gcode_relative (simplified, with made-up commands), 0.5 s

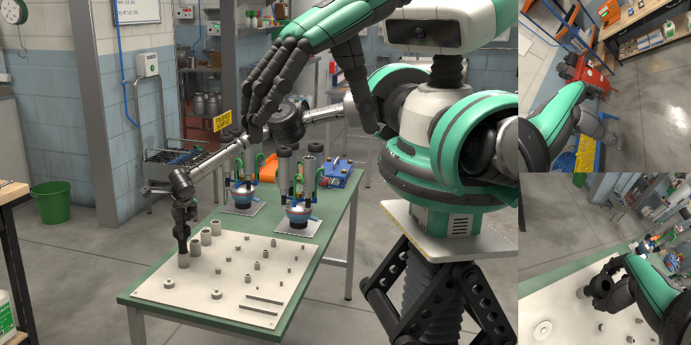R 582 -423 129, -1 -1 -100, 5 -100 1, 50, tips 15 12 125, 24 77 125, 6 78 126, -10 40 66, -21 39 59. L 382 458 669, 0 1 -100, -100 0 0, 96, tips 15 12 123, 21 -106 124, 4 -106 125, -13 -107 122, -28 -104 102. Base. Camera 486 902 780, -11 -94 -34, -99 11 -1

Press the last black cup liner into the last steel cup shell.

T1 G91 G1 X0.1 Y0.0 Z1.2 A0.0 B0.0 C0.0 S30.1
T1 M100 (thumb) 5.9 52.4 -23.0
T1 M100 (index) -2.9 -25.8 -7.8
T1 M100 (middle) -1.0 -24.5 -10.4
T1 M100 (ring) 0.1 -0.1 -3.0
T1 M100 (little) 0.4 -0.2 -2.3
